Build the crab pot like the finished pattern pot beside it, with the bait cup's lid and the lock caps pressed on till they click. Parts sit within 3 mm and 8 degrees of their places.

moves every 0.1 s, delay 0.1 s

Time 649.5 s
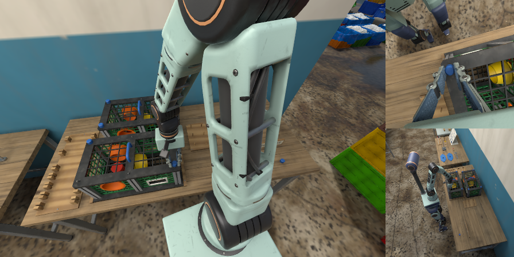C550 R480646326501599490401499484022e510503294 E480550

R500508500
hold
hold
hold
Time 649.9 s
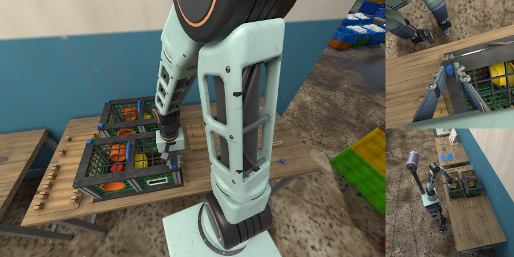C550 R481649326501599490401499484022e509504297 E480550

hold
hold
R500499501
hold
hold
R500500500
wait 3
R500500500500500500514
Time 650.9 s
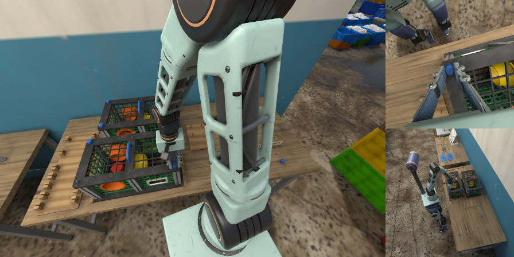C550 R481649326501599490401499485022e509504297 E480550

hold
hold
hold
hold
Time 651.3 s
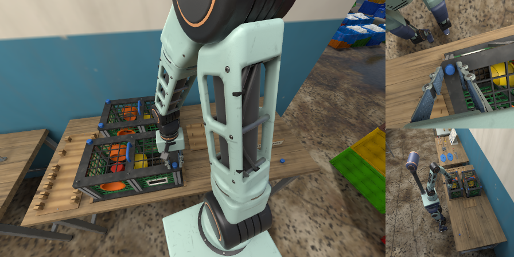C550 R480649326501599490401499485036e509504297 E480550

hold
R500495500
R500482500
R506474502500500500508
R523478505
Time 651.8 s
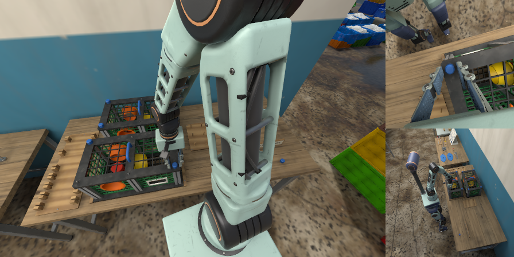C550 R480645326501599490401499485036e510503293 E480550

R539489508500500500500
R550505510
R556517512501500500500
R558521512
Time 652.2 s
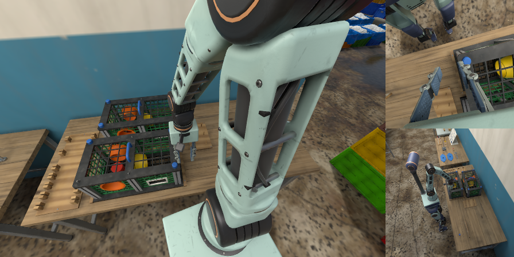C550 R495640329500600490401499484044e516501287 E480550

R557521511502500499500
R558521512
R557521512
R558521512501500499500
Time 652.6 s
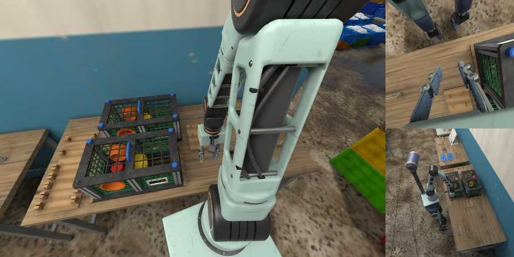C550 R521650333499600492401498485044e522503296 E480550

R559521512502500499500
R558521513
R558522512502499499500
R558522512
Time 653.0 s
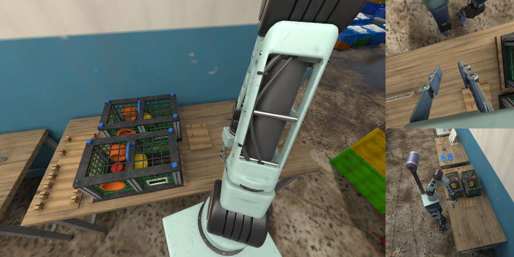C550 R546659338499600494401498485044e535509308 E480550

R558521512502500499500
R558521513
R557521512502500499500
R558521512
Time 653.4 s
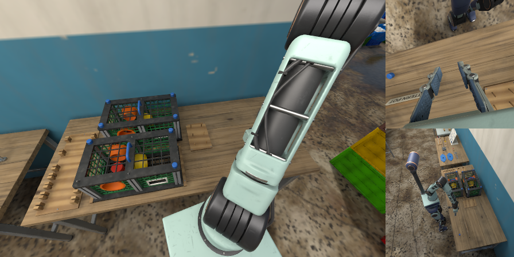C550 R571668343499600495401498484044e552518315 E480550

R557520512
R556521513502500499500
R556521513
R557521512502500499500
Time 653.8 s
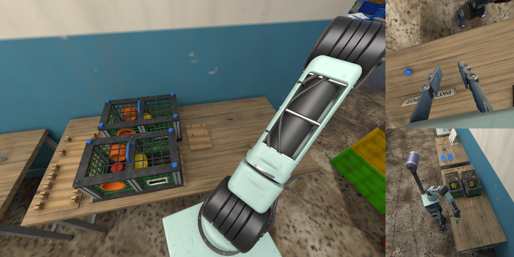C550 R597677348499600497401499484044e570531317 E480550

R557520512
R556520512502500499500
R550518511
R536514508
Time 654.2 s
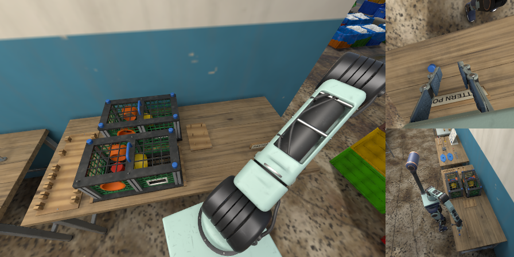C550 R622686352499600499401499484044e584546317 E480550

R524509505
R510504503501501499500
hold
hold
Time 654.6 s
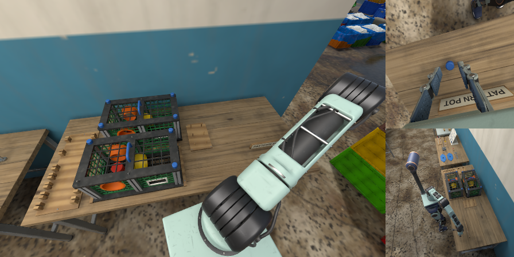C550 R634691354499600500401499485044e590555316 E480550

R500499500
hold
R500501500500500500494
R500509500
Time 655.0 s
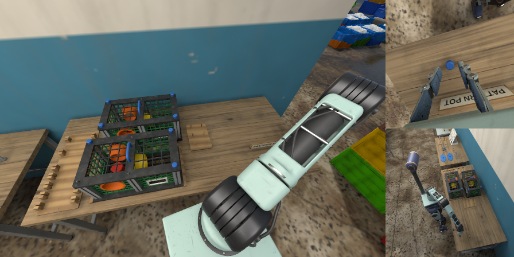C550 R634690355500600500401500485044e589555316 E480550

R500518500
R500519500
R500514500
R500507500
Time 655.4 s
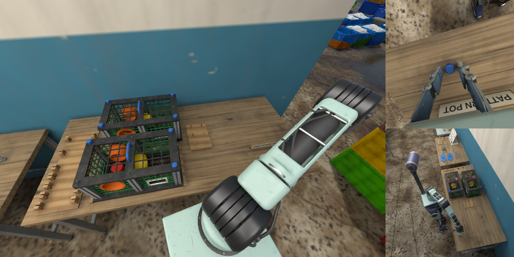C550 R634697355500600500401500485038e591559317 E480550

hold
hold
R500500500500500500471
hold
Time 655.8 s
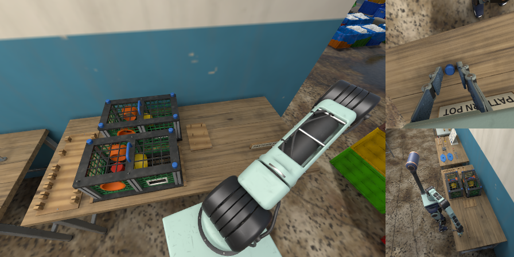C550 R634698355500600500401500485038e591561318 E480550

hold
hold
hold
hold
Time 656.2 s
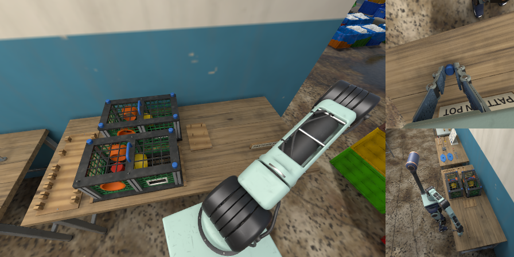C550 R634698355500600500401500485023e591561318 E480550

hold
hold
R500486500
R498470500
R493454499
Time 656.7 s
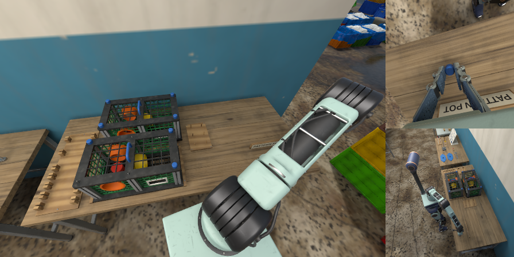C550 R633694354500600500401500485023e590559317 E480550

R485446498
R473445497
R462452496
R452462495
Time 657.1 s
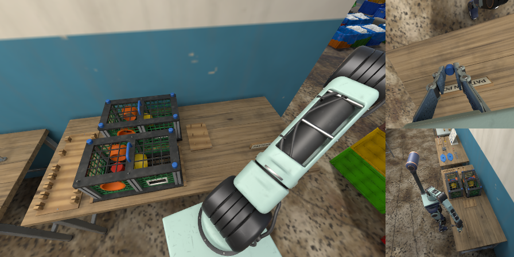C550 R625672354501600501401501485023e582540313 E480550

R444471494
R439481493
R437487493
R436489492
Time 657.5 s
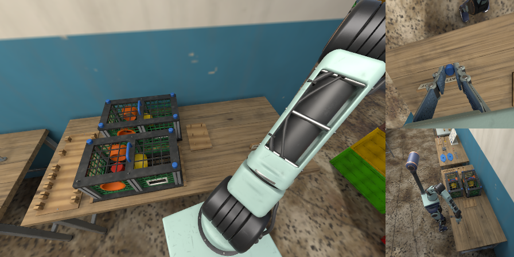C550 R600660351501600501401501485023e566523310 E480550

R436489492
R437489492
R438490491
R438490491
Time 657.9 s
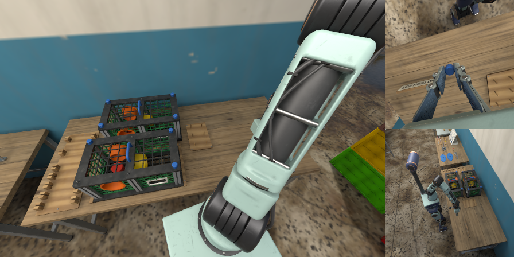C550 R572655348501600500401501485023e550512307 E480550

R438489491
R438489491
R438490490
R438490489
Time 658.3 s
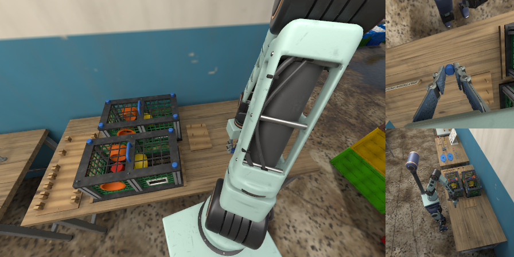C550 R544650344501600500401501485023e534506301 E480550

R438489490
R438489490
R438490489
R437490488
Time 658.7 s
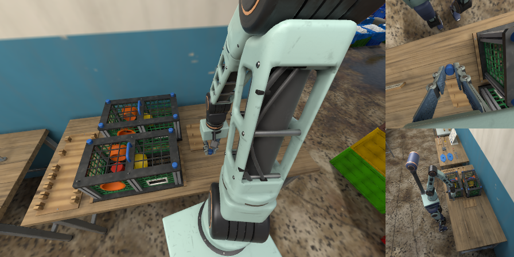C550 R517646339501600500401501485023e523502293 E480550

R437489489
R438489489
R437490488
R436489488
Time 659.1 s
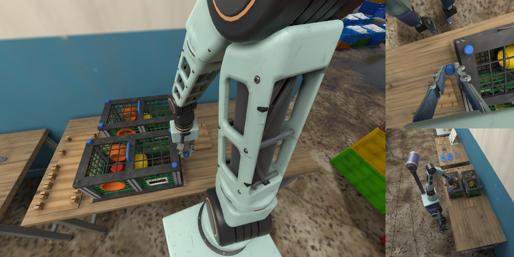C550 R490641334501600500401501485023e516501288 E480550

R437489487
R437489487
R436489487
R436489487e481507513
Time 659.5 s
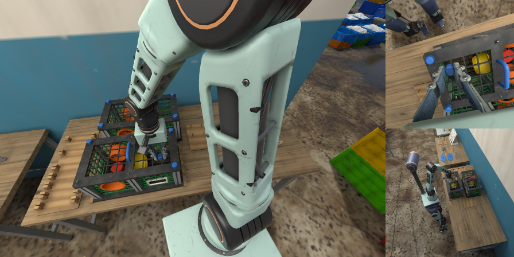C550 R462636329501600500401501485023e509502289 E480550

R438490486
R439490485
R439490484
R439489484
